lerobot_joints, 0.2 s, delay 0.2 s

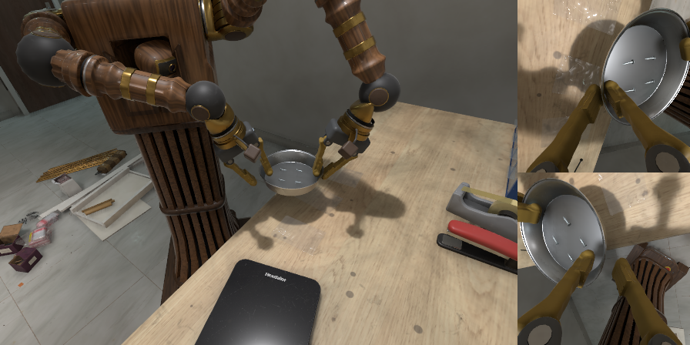R joints 93 -18 72 61 113 52 -119, 417 247 109, -8 42 -91, 16 -89 -42, 26. L joints 125 18 -26 91 38 -58 -70, 420 392 95, -10 -43 -90, -16 -88 44, 3. Torso joints 452. Camera 916 208 499, -79 6 -61, 12 99 -6
{"right_j1.pos": 93.0, "right_j2.pos": -17.6, "right_j3.pos": 72.0, "right_j4.pos": 61.2, "right_j5.pos": 113.2, "right_j6.pos": 52.2, "right_j7.pos": -118.6, "right_grip.pos": 26, "left_j1.pos": 124.6, "left_j2.pos": 18.0, "left_j3.pos": -26.2, "left_j4.pos": 91.4, "left_j5.pos": 37.7, "left_j6.pos": -57.7, "left_j7.pos": -69.8, "left_grip.pos": 3, "t1.pos": 452.5}

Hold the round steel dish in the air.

{"right_j1.pos": 91.3, "right_j2.pos": -18.8, "right_j3.pos": 71.3, "right_j4.pos": 59.3, "right_j5.pos": 112.6, "right_j6.pos": 51.5, "right_j7.pos": -119.2, "right_grip.pos": 26, "left_j1.pos": 124.5, "left_j2.pos": 18.1, "left_j3.pos": -26.1, "left_j4.pos": 91.1, "left_j5.pos": 37.6, "left_j6.pos": -58.1, "left_j7.pos": -69.8, "left_grip.pos": 0, "t1.pos": 452.5}
